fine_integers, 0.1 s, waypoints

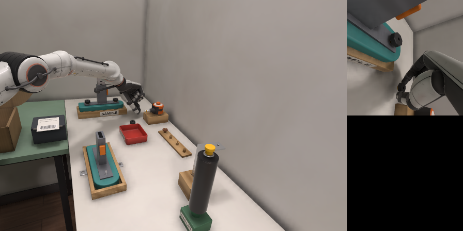R 892 359 41, 35 -38 -86, 73 68 0, 10, tips 22 43 177, 22 88 179, 9 62 95, -14 58 84, -31 58 76. Base. Camera 252 -506 494, 68 62 -40, 70 -71 10
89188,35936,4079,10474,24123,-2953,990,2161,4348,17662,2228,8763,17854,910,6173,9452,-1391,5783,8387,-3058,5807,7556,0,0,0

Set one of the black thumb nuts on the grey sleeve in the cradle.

84229,32413,8079,15250,22182,-4524,0,2263,5721,17316,2438,7316,17391,915,6333,8969,-1486,6034,8013,-3054,5905,7258,0,28,1
